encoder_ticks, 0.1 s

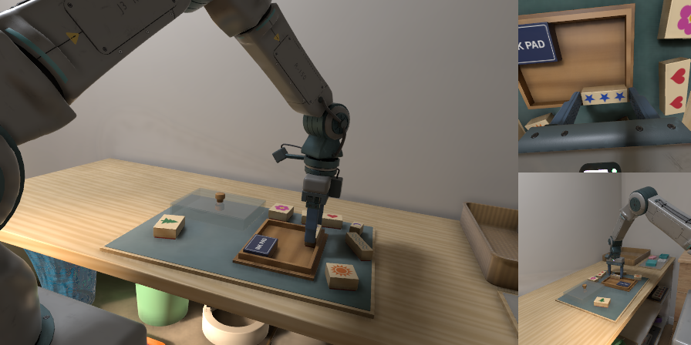R joints 6 49 -22 87 23 48 50, 602 -208 45, 0 0 -100, 100 6 0, 76. Torso joints 503. Base. Camera -89 -327 341, 91 33 -26, 36 -93 7
2119,2605,1794,3043,2304,2592,2616,76,503,0,0,2048

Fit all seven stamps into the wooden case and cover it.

2119,2599,1791,3042,2302,2599,2616,76,503,0,0,2048
